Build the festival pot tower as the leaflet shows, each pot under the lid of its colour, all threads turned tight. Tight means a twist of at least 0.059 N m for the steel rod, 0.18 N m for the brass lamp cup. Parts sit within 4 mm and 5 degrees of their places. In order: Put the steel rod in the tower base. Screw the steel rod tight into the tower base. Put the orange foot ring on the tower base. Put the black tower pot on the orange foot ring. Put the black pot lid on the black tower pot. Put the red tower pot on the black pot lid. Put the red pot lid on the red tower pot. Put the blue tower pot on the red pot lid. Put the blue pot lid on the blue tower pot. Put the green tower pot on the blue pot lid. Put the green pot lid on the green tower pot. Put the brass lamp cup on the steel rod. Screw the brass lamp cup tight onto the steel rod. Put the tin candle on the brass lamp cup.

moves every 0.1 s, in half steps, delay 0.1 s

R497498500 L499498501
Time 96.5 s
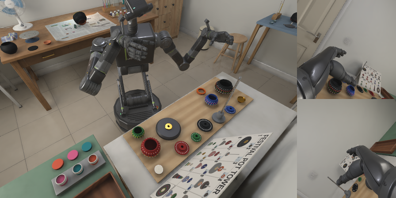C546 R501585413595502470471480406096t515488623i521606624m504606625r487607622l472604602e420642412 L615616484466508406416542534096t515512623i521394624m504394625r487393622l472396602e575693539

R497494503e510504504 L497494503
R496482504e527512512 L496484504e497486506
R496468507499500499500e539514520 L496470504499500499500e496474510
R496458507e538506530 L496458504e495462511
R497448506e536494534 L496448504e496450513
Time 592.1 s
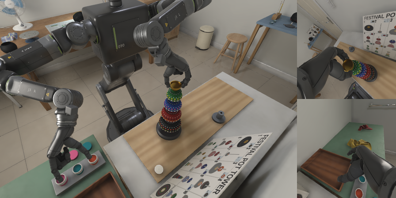C546 R441628296546577456429502429058t515497624i515597625m506544574r490541566l479539559e364584362 L528599365500600500401500487040t515480624i524426626m506426626r490460564l479461558e548539425

Lt502478495i499513497m500514496r500500497l501499498
Ll501499498
Lr500500497l500499498
L500496503
Lr500499497l500500498
hold
Ll500499498
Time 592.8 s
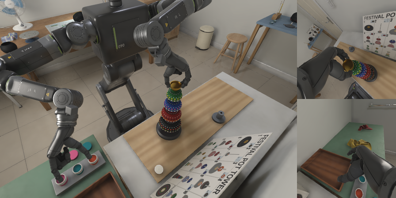C546 R441628296546577456429502429058t515497624i515597625m506544574r490541566l479539559e364584362 L528599365500600500401500487039t515480624i524427625m506427625r490460558l479460553e548539425

hold
Lm500513496r499499499
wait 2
L500496503500512500500r500499499l500499499e507506501
L500496503500528500500
L500496503500552500500e529492525
L500496503500574500500
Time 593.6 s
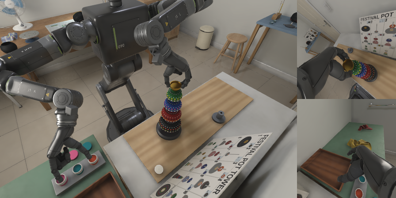C546 R441628296546577456429502429058t515497624i515597625m506544574r490541566l479539559e364584362 L528599365500600500400500498039t515480624i524427625m506427625r490458556l478458551e550540426

L500496503500590500500
L500496503500596500500e561498555
L500496503499596501500
L500496503499596501500t503477494r500499500
L500496503499596501500e564526558
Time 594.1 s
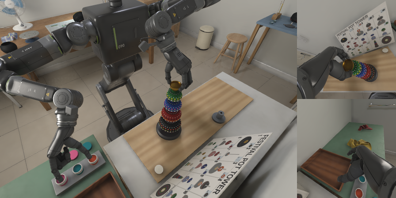C546 R441628296546577456429502429058t515497624i515597625m506544574r490541566l479539559e364584362 L528599365500600501425499566039t515480624i524427625m506427625r490458556l478458551e563539437

L499496501500596500500
L499496501500596500500
L499496501500598500500
L500496503499596501500e539548534
L500496503499596501500
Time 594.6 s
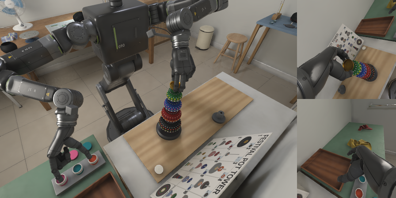C546 R441628296546577456429502429058t515497624i515597625m506544574r490541566l479539559e364584362 L528599365500600501504499600039t516481624i524427625m506427625r490457556l478458551e579550451

L500496503499596501500
L499498501500598500500
L500496503499584501500t500477495i498512498m500511497
L499496504499560501500
L499496504500540500500
